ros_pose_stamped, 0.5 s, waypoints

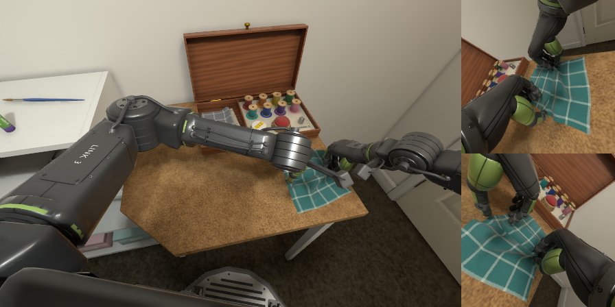R 468 -233 15, 1 1 -100, 82 57 1, 0, tips 16 42 122, 22 55 125, 4 55 124, -12 51 122, -28 53 110. L 423 -121 36, 0 0 -100, -90 44 0, 30, tips 15 -24 125, 21 -69 126, 4 -69 126, -13 -70 122, -27 -71 110. Base. Head 9 52. Camera 96 9 513, 61 9 -78, 15 -99 0
right_pose: {position: {x: 0.4682, y: -0.2334, z: 0.0149}, orientation: {x: 0.466, y: 0.885, z: 0.006, w: 0.003}}
right_gripper: {position: 0.0000}
right_thumb: {thumb_x: 0.0165, thumb_y: 0.0417, thumb_z: 0.1222}
right_index: {index_x: 0.0221, index_y: 0.0550, index_z: 0.1247}
right_middle: {middle_x: 0.0043, middle_y: 0.0554, middle_z: 0.1243}
right_ring: {ring_x: -0.0124, ring_y: 0.0511, ring_z: 0.1219}
right_little: {little_x: -0.0280, little_y: 0.0533, little_z: 0.1096}
left_pose: {position: {x: 0.4228, y: -0.1209, z: 0.0363}, orientation: {x: -0.531, y: 0.847, z: -0.001, w: 0.000}}
left_gripper: {position: 0.0301}
left_thumb: {thumb_x: 0.0148, thumb_y: -0.0242, thumb_z: 0.1246}
left_index: {index_x: 0.0208, index_y: -0.0693, index_z: 0.1256}
left_middle: {middle_x: 0.0037, middle_y: -0.0693, middle_z: 0.1255}
left_ring: {ring_x: -0.0126, ring_y: -0.0697, ring_z: 0.1218}
left_little: {little_x: -0.0272, little_y: -0.0712, little_z: 0.1097}
base: {forward: 0.0000, left: 0.0000, turn_left: 0.000}
head: {pan: 0.151, tilt: 0.901}

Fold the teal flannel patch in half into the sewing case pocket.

right_pose: {position: {x: 0.4679, y: -0.2350, z: 0.0270}, orientation: {x: 0.472, y: 0.880, z: 0.037, w: -0.032}}
right_thumb: {thumb_x: 0.0180, thumb_y: 0.0625, thumb_z: 0.1126}
right_index: {index_x: 0.0204, index_y: 0.0419, index_z: 0.1187}
right_middle: {middle_x: 0.0043, middle_y: 0.0485, middle_z: 0.1215}
right_ring: {ring_x: -0.0124, ring_y: 0.0500, ring_z: 0.1218}
right_little: {little_x: -0.0270, little_y: 0.0523, little_z: 0.1096}
left_pose: {position: {x: 0.4229, y: -0.1208, z: 0.0364}, orientation: {x: -0.531, y: 0.847, z: -0.001, w: 0.000}}
left_thumb: {thumb_x: 0.0149, thumb_y: -0.0241, thumb_z: 0.1247}
left_index: {index_x: 0.0207, index_y: -0.0692, index_z: 0.1256}
left_middle: {middle_x: 0.0038, middle_y: -0.0701, middle_z: 0.1262}
left_ring: {ring_x: -0.0126, ring_y: -0.0700, ring_z: 0.1220}
left_little: {little_x: -0.0271, little_y: -0.0714, little_z: 0.1097}
